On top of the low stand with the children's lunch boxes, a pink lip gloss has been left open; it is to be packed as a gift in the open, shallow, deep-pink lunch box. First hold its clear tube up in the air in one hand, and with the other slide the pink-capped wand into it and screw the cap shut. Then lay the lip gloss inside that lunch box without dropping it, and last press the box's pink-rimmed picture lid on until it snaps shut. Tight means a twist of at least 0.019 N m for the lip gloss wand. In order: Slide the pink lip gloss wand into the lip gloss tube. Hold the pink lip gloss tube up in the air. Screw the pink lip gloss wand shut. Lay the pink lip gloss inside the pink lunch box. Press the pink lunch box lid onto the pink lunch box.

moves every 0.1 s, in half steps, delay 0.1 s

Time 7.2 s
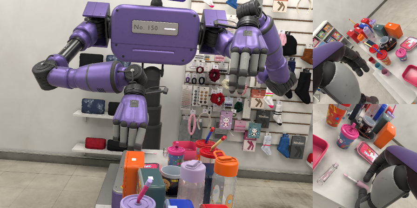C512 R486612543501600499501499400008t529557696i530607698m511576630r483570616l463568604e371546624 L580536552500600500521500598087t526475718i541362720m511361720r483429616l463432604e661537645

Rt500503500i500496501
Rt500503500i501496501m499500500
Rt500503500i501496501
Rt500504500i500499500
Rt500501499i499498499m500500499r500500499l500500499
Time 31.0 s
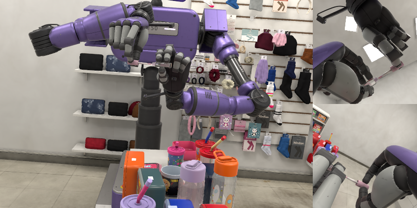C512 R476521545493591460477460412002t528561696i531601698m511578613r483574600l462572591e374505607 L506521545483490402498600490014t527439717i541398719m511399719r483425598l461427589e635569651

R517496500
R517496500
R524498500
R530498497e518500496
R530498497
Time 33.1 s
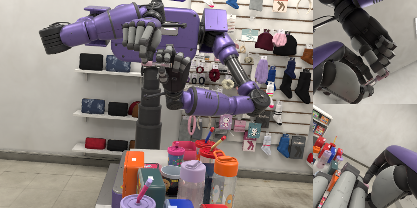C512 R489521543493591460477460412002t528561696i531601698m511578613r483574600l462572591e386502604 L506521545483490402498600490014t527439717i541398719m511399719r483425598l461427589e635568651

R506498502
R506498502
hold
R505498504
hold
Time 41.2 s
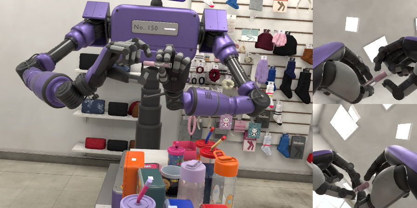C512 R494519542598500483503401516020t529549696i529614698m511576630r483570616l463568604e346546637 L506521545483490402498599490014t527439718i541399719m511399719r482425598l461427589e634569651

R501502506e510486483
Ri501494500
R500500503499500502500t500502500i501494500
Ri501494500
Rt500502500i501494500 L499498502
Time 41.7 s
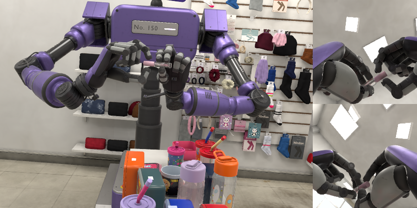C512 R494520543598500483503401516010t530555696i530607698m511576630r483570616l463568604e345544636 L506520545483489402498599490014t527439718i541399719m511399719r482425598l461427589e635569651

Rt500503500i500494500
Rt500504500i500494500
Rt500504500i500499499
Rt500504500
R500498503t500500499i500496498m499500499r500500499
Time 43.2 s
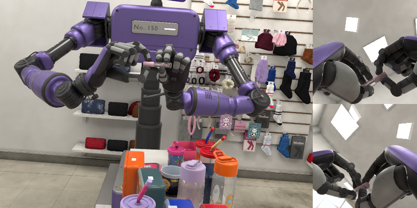C512 R494520543598501483504401516002t529559696i531599698m511576615r483571603l462571593e345544636 L506521545483489402498599490014t526440718i541400718m511399719r482425598l461427589e634569651

R499498502523500495500m500502497r500502497l500501498
R499500502542500493500
R499502502560502489500e485528531
R498500503572502485500t501504498m500501499r499503499l500501499
R499502504580504484500
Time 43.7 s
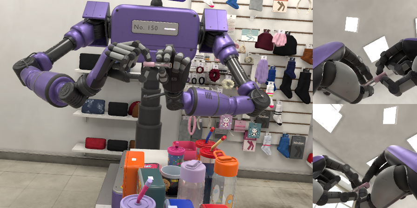C512 R494520542599501484499401485003t529559696i531599698m511578610r483573599l462573590e340546641 L506521545483489402498599490014t526440718i541400719m511399719r482425598l461427589e634569651

R498502503580506484500
R498504506561504487500
R500502507540504492500
R499502504532504493500
R501500506533504492500
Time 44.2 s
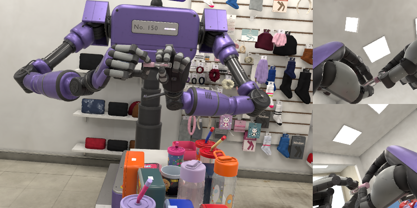C512 R494521542599502484490431428004t530559695i531599698m511579610r482575598l461574589e336558655 L506521545483490402499599490014t526440718i541400718m511399719r482425598l461427589e634569651

R503498507533504492500
R503500507532504493500
R501500506533504492500e618602555
R501500506534504490500e604572540
R502500504537504490500e584548524
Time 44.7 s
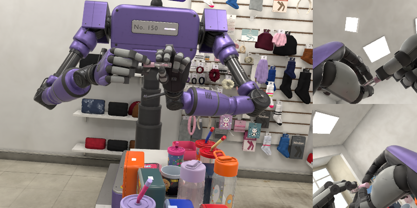C512 R494521543599502485487460410004t530559695i531599698m511579610r482575598l461574589e357584672 L506521545483490402499599490014t526440718i541400718m511399719r482425598l461427589e635569651

R502498504536504491500
R500498503537502492500
R502498504546502491500
R501498506556500491500
R503498507563500491500
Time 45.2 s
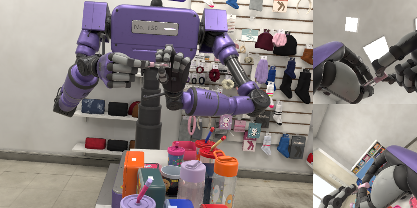C512 R494522543598500483483500402004t530559695i531599698m511579610r482575598l461574589e380595677 L506521545483489402499599490014t526440718i541400718m511399719r482425598l461427589e635569651

R502496504569498490500
R502496504573498491500
R504496505579496490500e529446398
R504496505587494489500
R503494502593492488500e542422383
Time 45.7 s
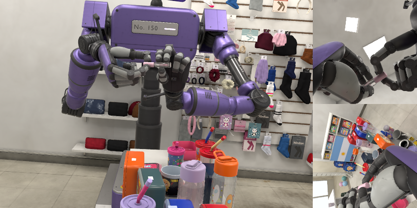C512 R494522544598498480486566426004t530559695i531599699m511579610r482575598l461574589e394589662 L506521545483489402498599490014t526440718i541400718m511399719r482425598l461427589e634569651

R502492504591492489500 Lt503485496i499504499
R504492505589492490500e504410395
R502490504590492488500e447404403
R499492502591492487500e414400414
R497492500591492487500e409400427
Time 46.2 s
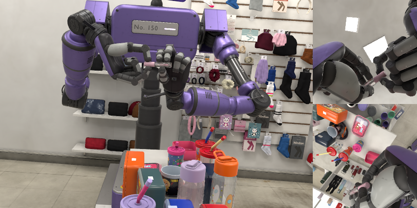C512 R495521545598499480503600507003t530559695i531598698m511579610r482575598l461574589e398571637 L506520545483489402498599490014t526439718i541400719m511399719r482425598l461427589e635569651

R497492500590494484500e438414443
R496492499592494482500e492444460
R496494499590496481500
R500496500590496481500e522480479
R501494498594498479500
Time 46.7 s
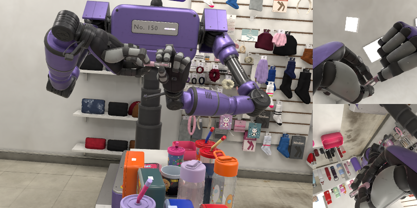C512 R494520545598502482514554583003t530559695i531599699m511579610r482575598l461574589e387555626 L506521545483490402498599490014t527439718i541399719m511399719r482425598l461427589e635569651

R498494496598502480500
R501496498600504478500e514526518
R501498498597504478500e491536530 L500498503
R497498498596506476500e472546542
R495502496599506475500e470560559
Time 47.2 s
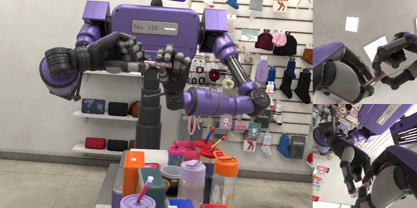C512 R495519544599504484516459590003t530559695i531598698m511579610r482575598l461574589e389560629 L506520545483489402498599490014t527439718i541399719m511399719r482425598l461427589e635569651

R495502496600506474500
R497504498596508476500
R497504500561508480500
R494500501519506487500
hold
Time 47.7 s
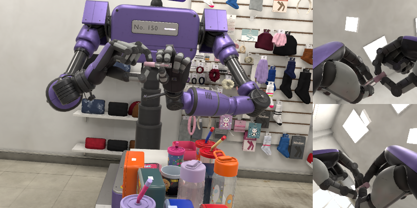C512 R494520543599504485508404526003t530559695i531598698m511579610r482575598l461574589e380577648 L506521545483490402499599490014t527439718i541399719m511399719r482425598l461427589e635569651

Lt501486496i499506498
R499500502502502497500
R500500500533502492500
R498502499568502487500
R497504500582502485500
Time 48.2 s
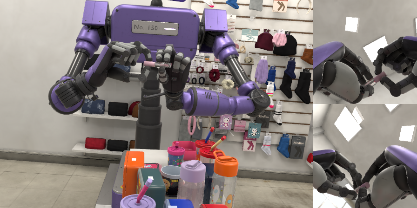C512 R495520543599501484503400507003t530559695i531598698m511579610r482575598l461574589e378582656 L506521545483490402498599490014t526439718i541399719m511399719r482425598l461427589e635569651

R496502502580504484500
R498502503578506484500
R496502505575506485500
R498502506572506485500
R499502504571506487500
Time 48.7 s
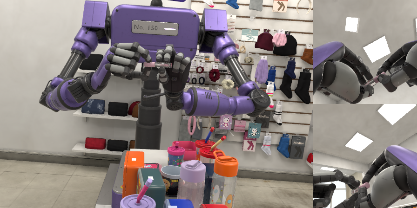C512 R495520543599501485492420440004t530559695i531598698m511579610r482575598l461574589e361583667 L506521545483489402498599489014t526439718i541400719m511399719r482425598l461427589e635569651

R499500504570504489500
R499500504569502490500
R499502504570500491500e415382434
R499502504569498493500
R499502504568496495500e436364424
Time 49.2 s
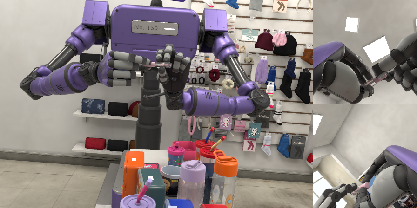C512 R495521543598498482481481404004t530559695i531598698m511579610r482575598l461574589e338565661 L506521545483489402498599489014t526439718i541400719m511399719r482425598l461427589e634569651

R501502506568496495500
R501500506567494496500e460366429
R501500506564494497500
R499498504564494497500e480382439
R501498506564492497500
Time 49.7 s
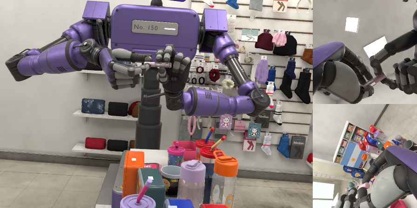C512 R495521543598497480484547413004t530559695i531598698m511579610r482575598l461574589e328539647 L506520545483489402498599489014t526439718i541400719m511399719r482425598l461427589e634568651

R499494504565494495500e509432453
R499492504566494493500e538488461
R499494504575494492500e569532459
R502494504585494487500e577528452
R505494504584494486500
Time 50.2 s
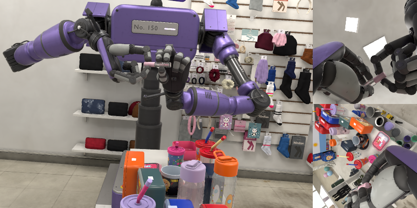C512 R494522544598500480493593464004t530559695i531598698m511579610r482575598l461574589e333530637 L506520546483490402499599490014t526439718i541400719m511398719r482425598l461427589e635569651

R503490502572496485500e546478457
R502490501555498488500
R500492500540498492500
R500496500521498495500
Rt503505499i500497499
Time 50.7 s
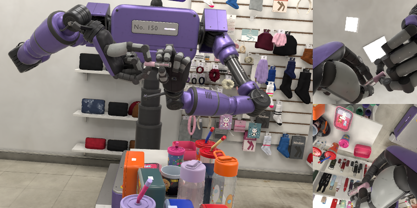C512 R495521545598501482504596529004t528559695i531598698m511579610r482575598l461574589e343527628 L506520545483490402498599490014t527439718i541399719m511398719r482425598l461427589e635569651

R500496503498500499500
hold
hold
Rt500502499i500499499 Lt501487496m499508496
Rt500499500i500501500l500500501
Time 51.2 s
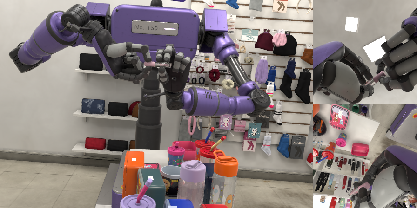C512 R495521545598501483505595531004t529559695i531598698m511579610r482575598l461574589e343527628 L506521545483490402498599490014t527439718i541399719m511398719r482425598l461427589e635569651

R502496501t500498500i500502500l500500501
Rt500497500i500503500l501500500
Rt500496500i500504500l501500499
Rt500490500i499512499m500498507r501497504l502497504
Rt500493500i498512499m500497512r501496507l501498505
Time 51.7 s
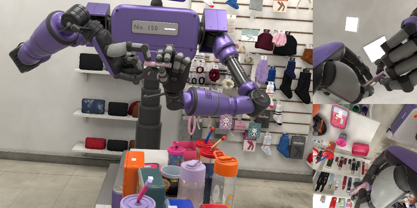C512 R495521545598501483505595531009t529556695i531602698m511579610r482575598l461574589e343527628 L506521545483489402498599490014t527439717i541399719m510399718r482425598l461427589e635569651

Rt500497500m500497513r500497512l501497510
Rt500501500m499500511r500499509l500499505
Rm499501508r500499507
Rm500500504r500500504l501500503
R498498503i500499500m500500503r500500504l501500503
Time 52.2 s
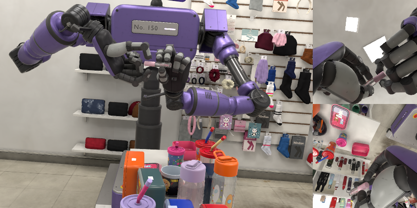C512 R495521545598501483505595531019t529550695i529614697m511576627r483571611l461570598e343527628 L506520545483489402498599490014t527439717i541399719m510399718r482425598l461427589e634569651

R492498504l501500503
R484498506l501500503
R473498507l501499502
R465498507i500499500 Lt500487496m500507497
R454496509l500499501
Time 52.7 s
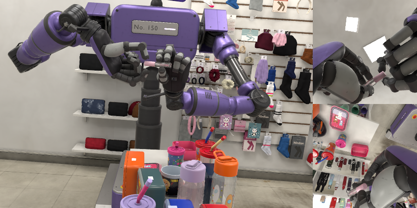C512 R492521545598501482505595531019t529550695i529614698m511576629r483571615l463570603e341527630 L506521545483489402498599490014t527439717i541399719m510399718r482425598l461427589e634569651

R445496512
R442498512
R452500512
R473498507l501500501
hold
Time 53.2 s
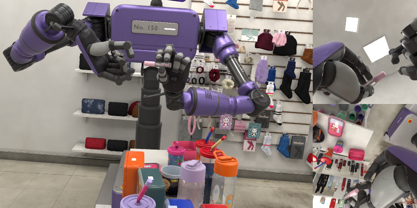C512 R477521548598501482505595531019t529550695i529614698m511576629r483571615l462569604e331527637 L506520545483489402498599490014t527439717i541399719m511399718r482425598l461427589e635569651

hold
R502498501
hold
Rt500497504i500502503m500500505
Rt500482516i499523518m499502527
